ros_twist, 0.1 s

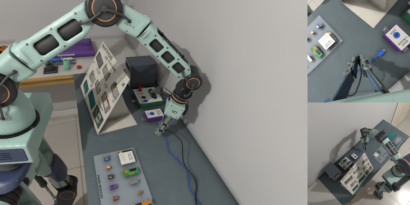R 530 73 81, -29 9 -95, 30 96 0, 11. Base. Camera 363 -549 702, 16 78 -60, 99 -14 8

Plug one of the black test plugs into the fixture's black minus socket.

twist: {linear: {x: -0.005, y: 0.132, z: 0.037}, angular: {x: -0.04, y: -0.57, z: 1.43}}
gripper: {position: 0.000}
cmd_vel: {linear: {x: 0.000, y: 0.000}, angular: {z: 0.00}}
